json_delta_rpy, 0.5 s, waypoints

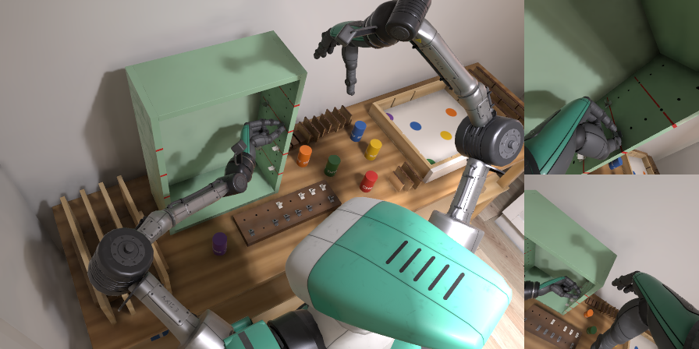R 467 -169 557, 0 0 -100, 100 0 0, 96, tips 15 -12 123, 21 106 124, 4 106 125, -13 107 122, -28 104 102. L 563 -124 303, 5 -100 -3, -100 -5 5, 1, tips 15 -35 125, 16 -58 126, 6 -44 69, -10 -41 61, -21 -40 55. Base. Camera -32 327 1126, 47 -34 -81, -46 -88 10

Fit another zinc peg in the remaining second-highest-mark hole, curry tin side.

{"right": {"position": {"x": 0.1, "y": -0.1, "z": -0.2}}, "left": {"position": {"x": -0.1, "y": -0.7, "z": 0.0}, "grip": 0.11, "thumb": {"thumb_x": 0.0, "thumb_y": 6.9, "thumb_z": 0.1}, "index": {"index_x": -0.8, "index_y": -6.4, "index_z": 0.1}, "middle": {"middle_x": 0.0, "middle_y": 0.0, "middle_z": 1.5}, "ring": {"ring_x": -0.2, "ring_y": 0.5, "ring_z": 0.8}, "little": {"little_x": -0.3, "little_y": 0.0, "little_z": 0.7}}, "base": {"forward": -0.4, "left": -0.1, "turn_left": 0.0}}
